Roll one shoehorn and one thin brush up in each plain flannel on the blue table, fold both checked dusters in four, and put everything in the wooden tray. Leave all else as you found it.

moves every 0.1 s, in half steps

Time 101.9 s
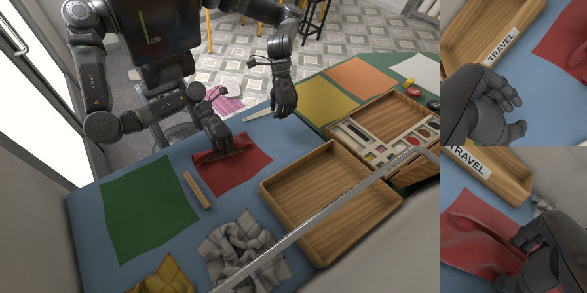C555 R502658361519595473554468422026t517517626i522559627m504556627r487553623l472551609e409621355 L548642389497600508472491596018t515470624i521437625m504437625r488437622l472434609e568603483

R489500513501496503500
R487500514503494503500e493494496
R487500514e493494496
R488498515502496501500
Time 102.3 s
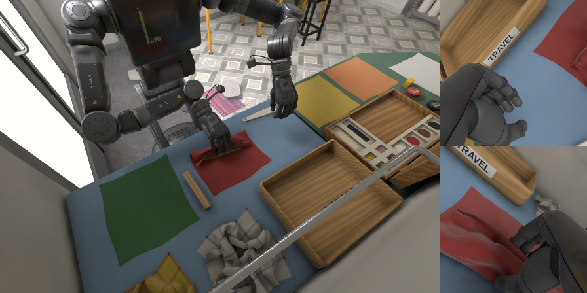C555 R500658363518595475557469424026t517517626i522560627m504556627r487553623l472550609e408621355 L548642389497600508472491596018t515470624i521437625m504437625r488437622l472434609e568603483

R489498513502496501500
R490498511502496501500
R493498508502496501500
R496498507
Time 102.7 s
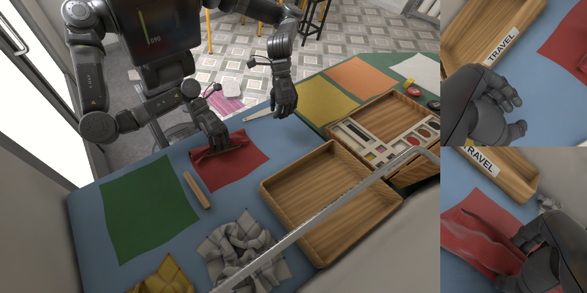C555 R499658366518596477559471425026t517517626i522560627m504556627r487552623l472550609e407621354 L548642389497600508472491596018t515470624i521437625m504437625r488437622l472434609e568603483

hold
R497498501
hold
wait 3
R496498499
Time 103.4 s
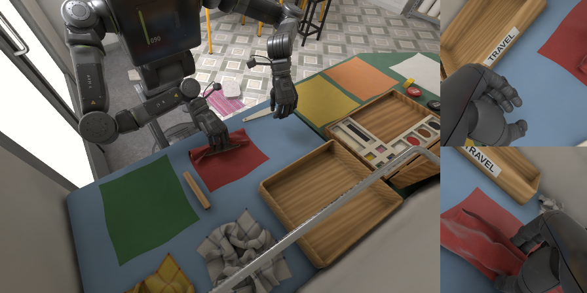C555 R498658366518596477559471425026t517517626i522560627m504556627r487552623l472550609e407621354 L548642389497600508472491596018t515470624i521437625m504437625r488437622l472434609e568603483

hold
hold
hold
Rt499516497i499494498m500497498r500499499l500502501 Lt500506500i500494500m500494500r500493500l500494500
Rt499509498i499504499m500507499r500508499l498512502 Lt500511500i500489500m500489500r500489500l500489500
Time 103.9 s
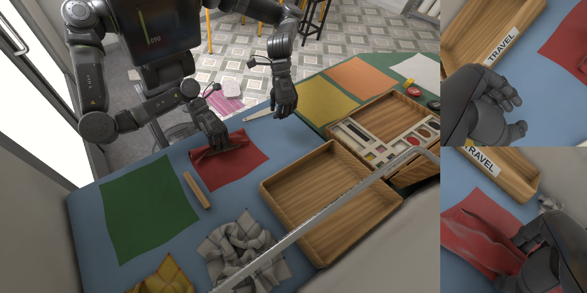C555 R498658366518596477559471425026t517517626i522560627m504556627r487553623l472551609e406621354 L548642389497600508472491596020t515470624i521436625m504436625r488436622l472433609e568603483

Rt498501499i499515499m500519500r500518500l499525501
Rt499497499i500517499m500516499r500521499l500525500
Rt499493500i500515499m500514499r501515499l501516499
Rt500495500i500507500m500508499r501510499l502508498
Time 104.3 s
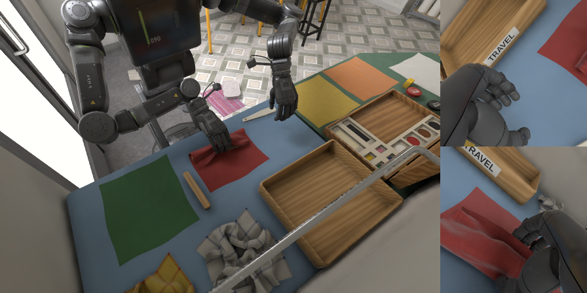C555 R498658366518596477559471425046t515516625i521578625m504575625r487574622l472577610e406621354 L548642389497600508472491596040t515480624i521426625m504426625r488426622l472423609e568603483

Rt500498500i500502500r500506499l501505499
hold
Rr500502500l500502500
hold
R497488501502500501500
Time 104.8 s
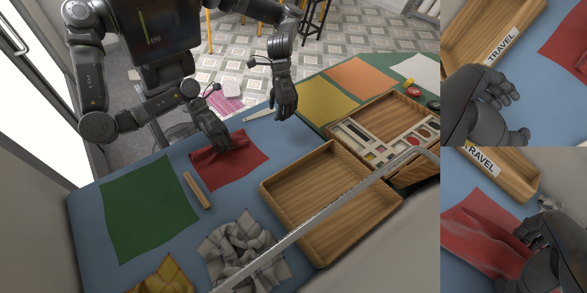C555 R498658366518596477559471425049t515515625i521579626m504579625r488579622l473581609e406621354 L548642389497600508472491596040t515481624i521426625m504426625r488426622l472423609e568603483

R497470503507498504500
R496456501510496508500
R495454496513494511500
R493460485513488511500e491462476 L494500494501504498500
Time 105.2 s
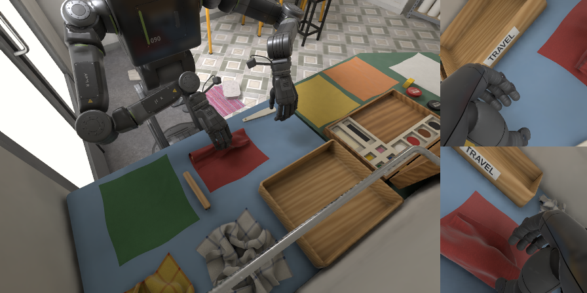C555 R498651366513598484563479425049t515515625i521579626m504579625r488579622l473581609e407617352 L548642389497600508472491596040t515481624i521426625m504426625r488426622l472423609e568603483

R487466470511480510500 L489504482498510499500
R481474456509472510500 L485508470498516499500
R478478448508468507500 L482512460496520499500
R478484442506466506500 L480512455496524501500
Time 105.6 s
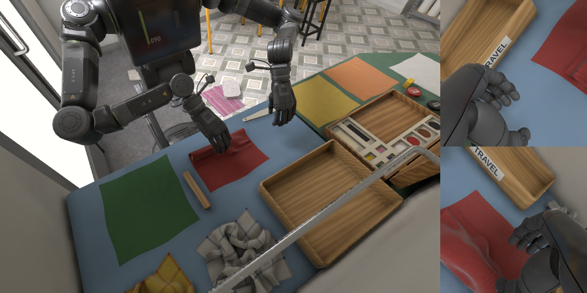C555 R495646358508599493577489437049t515515625i521579626m504579625r488579622l473581609e399608346 L545644384498600507482493598040t515481624i521426625m504426625r488426622l472423609e567605478

R480488440506468506500 L480514455496526501500
R486494442504470506500 L480514453494524498500
R490500444504472506500 L478514452494524498500
R492508442502474505500 L480514453496524501500
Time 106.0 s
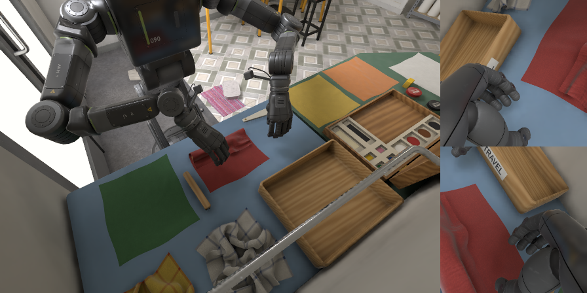C555 R492645346504600498589495455049t515515625i521579626m504579625r488579622l473581609e390601344 L542647373500600504500496600040t515481624i521426625m504426625r488426622l472423609e565609470

R497514440502476505500 L480514455496524501500
R499520441502478505500 L481514457496524501500
R502522444501480504500e508486494 L482512460496522501500
R502520452499482502500 L486508466496518501500
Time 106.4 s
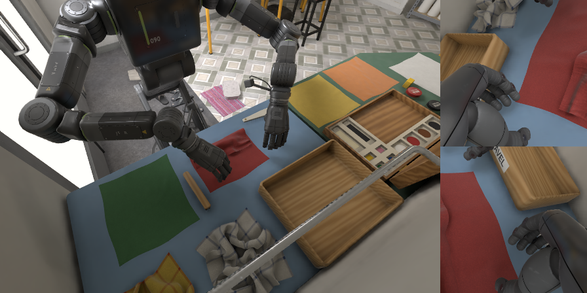C555 R492649334501600500595499470049t515515625i521578626m504579625r488579622l473581609e390598343 L538651364500600502517498599040t515481624i521426625m504426625r488426622l472423609e562611462

R502518463499486502500 L488506475496514499500
R501510479500492500500 L492502487498508499500
R501504492 L495500496498504499500
hold
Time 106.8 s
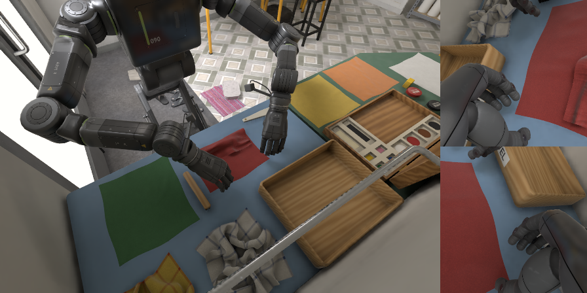C555 R493652328500600500597500476049t515515625i521579626m504579625r488579622l473581609e391598342 L537652360500600500524500597040t515481624i521426625m504426625r488426622l472423609e561612458

hold
hold
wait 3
R499498504
hold
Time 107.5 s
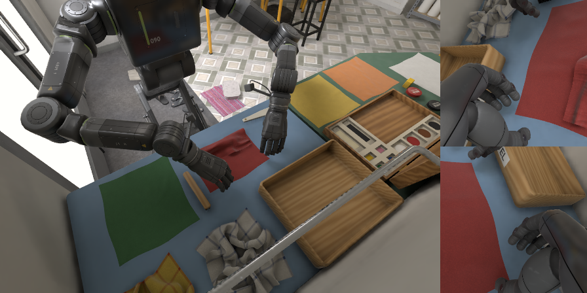C555 R493652328500600500597500476049t515515625i521579626m504579625r488579622l473581609e391598343 L537652360500600500524500597040t515481624i521426625m504426625r488426622l472423609e561612459

hold
hold
R499500504t500506500i500494500m500495500r500495500l500496500 L495500496t500497500i500501500m500501500r500501500l500501500
R496504505 L490502492t501493500i500503500m500502500
R496508507499500502500t500502500i500498500m500498500r500495500l500495500 L487504489t500498500i500501500m500501500
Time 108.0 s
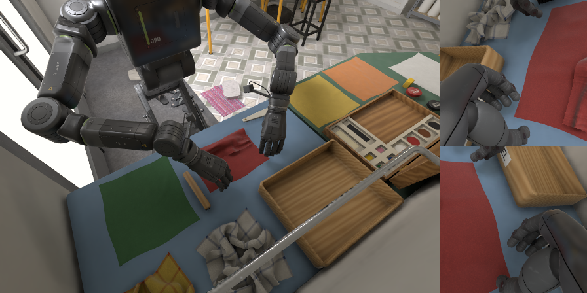C555 R493653329500600500597500476041t515518625i521574626m504575625r488576622l473578609e391598343 L536652359500600500524500597037t515478624i521427625m504426625r488426622l472424609e560612458

R494510506t500505499i500497499m500498499 L486506487t500501500
R495512509t500501500i500499500m500499500l500499500 L486508487502500501500
R495512509t500503500i500497500l500499500 L485510488
R496512507t500504500i500497500m500498500 L489510490
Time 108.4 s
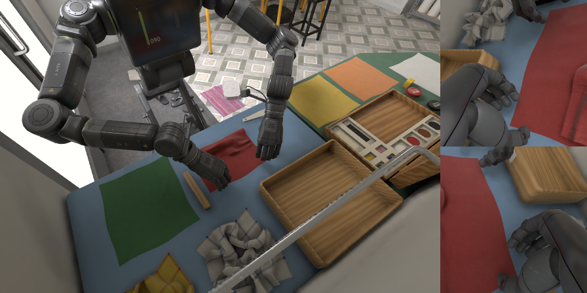C555 R492656330499600500597501476036t515521624i521572625m504574625r488573622l473576609e391599343 L533655356500600501524499597037t515479624i521427625m504427625r488427622l472424609e559613454

R496510505t500499500i500501500m500499500 L490512492
R499512504t500499500 L491512495
R499512504i500502500 L493512496
R499512504t500499500 L496512499
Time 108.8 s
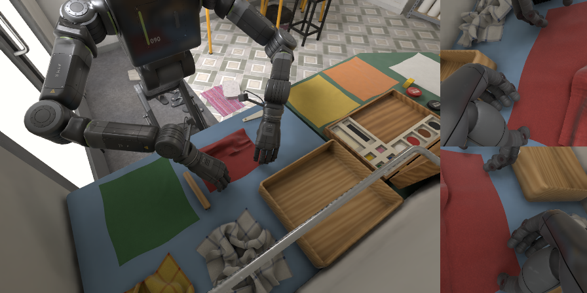C555 R491659331499600500597501476037t515521624i521573625m504573625r488573622l473575609e391601344 L531658354500600501524499597037t515479624i521427625m504427625r488427622l472424609e557615453

R499512502 L497514501
R499512502 L499514502
R499510502 L500512500
R500506500 L498510499
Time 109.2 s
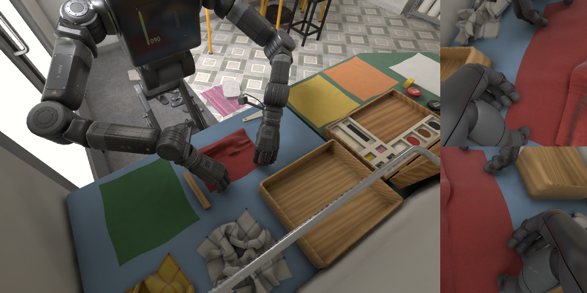C555 R491661331499600500597501476037t515521624i521573625m504573625r488573622l473575609e391602344 L531661354500600501524499597037t515479624i521427625m504427625r488427622l472424609e557616453

R500504500 L497508501
hold
hold
Rt500502500i500499500m500499500r500498500l500499500 Lt500499500i500501500m500501500r500502500l500502500
R497502501t500505500i500495500m500495500r500495500l500496500 Lt500496500i500504500m500504500r500505500l500505500
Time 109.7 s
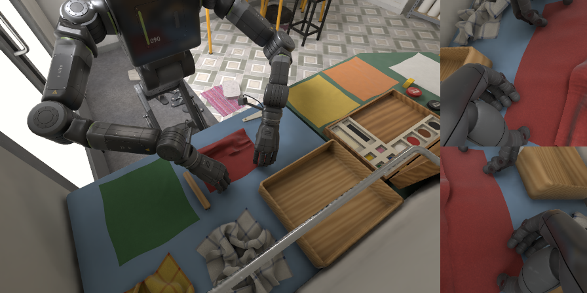C555 R492661331500600500597500476036t515521624i521572625m504572625r488572622l473575609e391602344 L531661354500600500524500597036t515479624i521428625m504428625r488428622l472425609e556616453

Rr500495500 Ll500505500
Rt500505500i500495500m500495500r500495500l500495500 Lt500496500i500504500m500504500r500505500l500505500
Rt500504500i500495500m500495500r500495500l500495500 Lt500496500i500504500m500504500r500505500l500505500
Rt500504500i500495500m500495500r500495500l500495500 Li500505500m500504500r500505500l500505500
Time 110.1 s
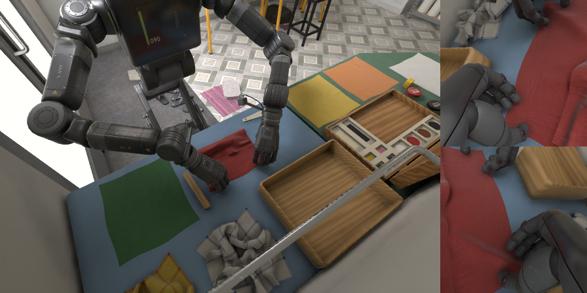C555 R492661331500600500597500476026t515526624i521568626m504566625r488566622l473569609e391602344 L531661354500600500524500597028t515474624i521430625m504433625r488434622l472432609e556616453

Rt500504500i500494500m500495500r500495500l500495500 L501502504t500496500m500504500r500505500l500505500
Rt500504500i500493500m500495500r500495500l500495500 Lt500496500i500506500m500504500r500505500l501505500
Rt500505500i499493499m500495500r500495500l500495500 Lt500496500i500506500m500504500r500505500l501505500
R496502501501500503500i499491499m500495500r500494500l500495500 Lt500496500i500507499m500504500r500505500l500505500
